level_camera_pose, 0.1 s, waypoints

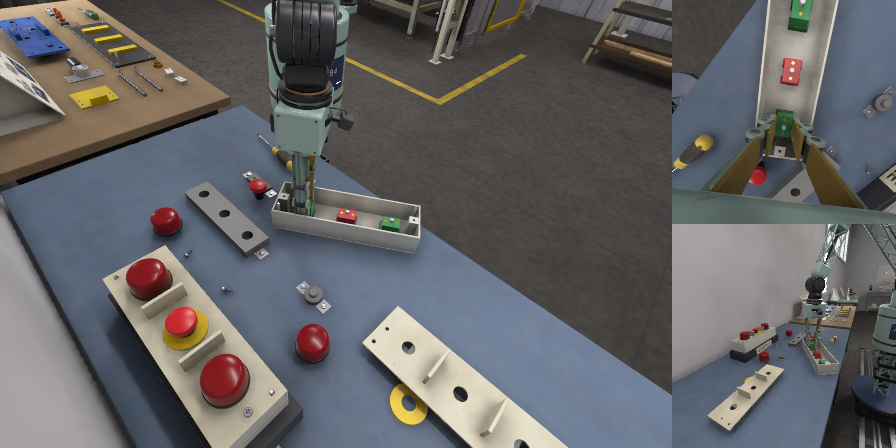R -32 513 539, 0 100 -1, -17 -1 -99, 29. Base. Camera 569, 6 74 68, 100 -8 0
R492628385500600499483499401029 B500500500

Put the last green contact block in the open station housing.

R492633385500600500482500402018
